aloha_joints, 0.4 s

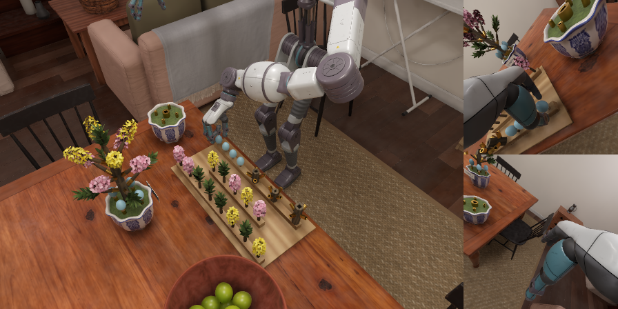R joints -23 67 43 129 65 -73 24, 469 -504 1114, 0 0 -100, 100 0 0, 119, tips 21 -14 152, 30 130 154, 6 130 155. L joints 86 38 -113 115 24 -78 88, 586 115 838, 1 26 -97, -100 7 1, 24, tips 22 -27 153, 22 -89 155, 8 -54 93. Torso joints 551. Base. Camera 1184 900 1866, -42 -50 -76, -75 66 -1
[1.498, 0.668, -1.972, 2.000, 0.423, -1.353, 1.527, 0.21, 0.022, -0.027, 0.153, 0.022, -0.089, 0.155, 0.008, -0.054, 0.093, -0.405, 1.175, 0.752, 2.259, 1.133, -1.271, 0.411, 1.00, 0.021, -0.014, 0.152, 0.030, 0.130, 0.154, 0.006, 0.130, 0.155, 0.551, 0.000, 0.000, 0.000]

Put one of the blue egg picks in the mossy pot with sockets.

[1.491, 0.666, -1.972, 1.994, 0.413, -1.350, 1.531, 0.19, 0.022, -0.030, 0.153, 0.022, -0.088, 0.155, 0.008, -0.055, 0.093, -0.404, 1.174, 0.754, 2.259, 1.134, -1.272, 0.410, 1.00, 0.021, -0.014, 0.152, 0.030, 0.130, 0.154, 0.006, 0.130, 0.155, 0.551, 0.000, 0.000, 0.000]
